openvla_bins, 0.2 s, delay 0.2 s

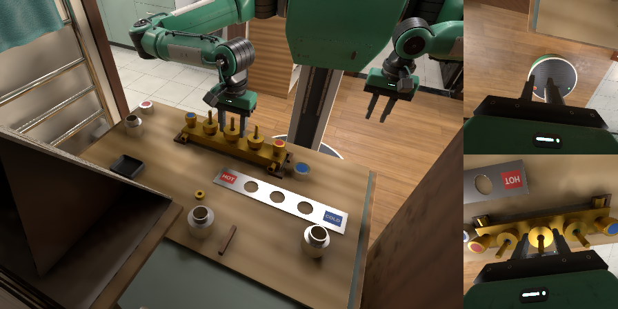R 2 -69 755, -2 72 69, -91 -30 29, 49. L 395 -107 747, -1 72 70, -90 -31 30, 26. Camera 560, 1 -72 -70

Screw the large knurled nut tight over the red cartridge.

128 128 128 127 190 188 100 128 128 128 128 128 128 61
